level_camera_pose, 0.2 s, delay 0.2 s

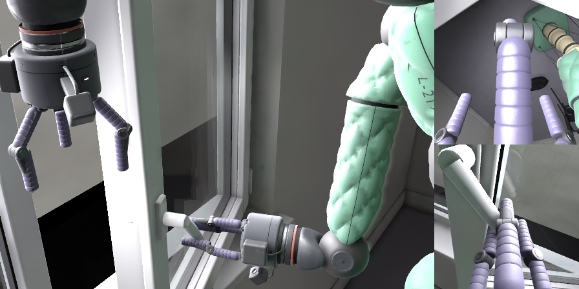R -44 515 673, -97 1 26, 18 -69 70, 27. L -168 301 513, 0 100 0, 59 0 81, 102. Camera 1727, 0 47 88, 100 0 0
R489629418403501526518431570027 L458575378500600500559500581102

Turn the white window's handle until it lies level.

R490622423404499528512409540000 L458575379500600500559500581102
